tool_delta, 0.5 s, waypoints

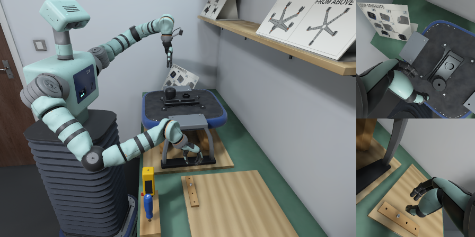R 61 625 743, 0 100 0, 100 0 2, 21, tips 12 22 104, 20 56 106, 6 56 106. L -48 314 1199, -1 74 -68, -1 -68 -74, 52, tips 12 -7 104, 18 -72 105, 3 -71 105. Base. Camera 767, 0 48 88, 100 0 0

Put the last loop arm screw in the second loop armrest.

R473494562500499516499t500500501i500500500 L500500500500500500499t500500500i500500500 B500500500
